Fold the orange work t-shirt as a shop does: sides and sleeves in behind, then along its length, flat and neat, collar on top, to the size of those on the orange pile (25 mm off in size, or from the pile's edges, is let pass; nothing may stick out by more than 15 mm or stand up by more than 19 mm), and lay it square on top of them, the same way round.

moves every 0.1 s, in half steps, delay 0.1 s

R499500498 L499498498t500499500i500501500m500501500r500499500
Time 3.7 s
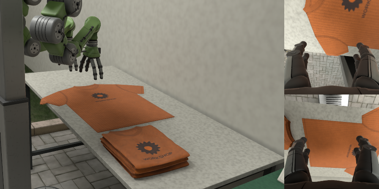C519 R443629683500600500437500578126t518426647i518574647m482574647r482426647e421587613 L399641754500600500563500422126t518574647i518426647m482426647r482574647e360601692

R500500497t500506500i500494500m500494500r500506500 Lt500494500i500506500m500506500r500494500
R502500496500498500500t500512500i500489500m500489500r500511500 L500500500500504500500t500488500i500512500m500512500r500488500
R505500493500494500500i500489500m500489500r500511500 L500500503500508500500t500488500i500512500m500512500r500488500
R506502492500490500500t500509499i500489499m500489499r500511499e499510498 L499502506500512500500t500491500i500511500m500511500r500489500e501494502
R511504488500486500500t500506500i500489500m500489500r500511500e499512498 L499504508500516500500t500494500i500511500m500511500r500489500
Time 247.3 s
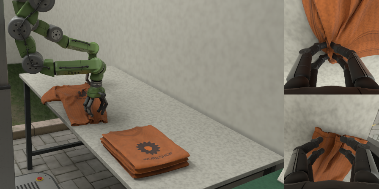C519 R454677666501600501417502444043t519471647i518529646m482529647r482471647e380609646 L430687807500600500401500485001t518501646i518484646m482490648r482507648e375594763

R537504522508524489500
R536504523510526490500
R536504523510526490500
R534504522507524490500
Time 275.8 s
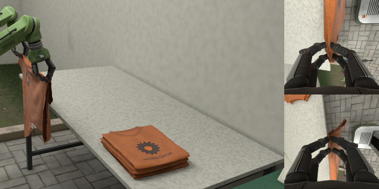C519 R399621627523596514416527453000t519489646i518505647m482508647r482492647e318597605 L329631756519598511415521452001t518500646i518483646m482490648r482506648e268592695

hold
hold
hold
hold
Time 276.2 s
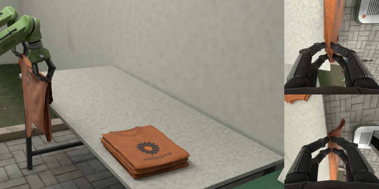C519 R399621627523596514416527453000t519489646i518505647m482508647r482492647e318597605 L329631756518598511415521452001t518500646i518483646m482490648r482506648e268592695

hold
hold
hold
hold
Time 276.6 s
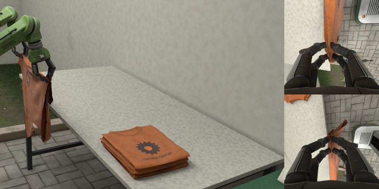C519 R399621627523596514416527453000t519489646i518505647m482508647r482492647e318597605 L329631756519598511415521452001t518500646i518483646m482490648r482506648e268592695

hold
hold
hold
hold
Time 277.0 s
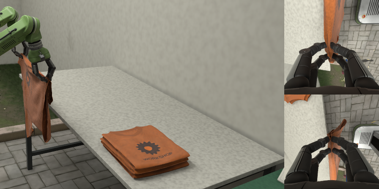C519 R399621627523596514416527453000t519489646i518505647m482508647r482492647e318597605 L329631756518598511415521452001t518500646i518483646m482490648r482506648e268592695

hold
hold
R499500499 L499500499
R500504500500500500500 L500502500
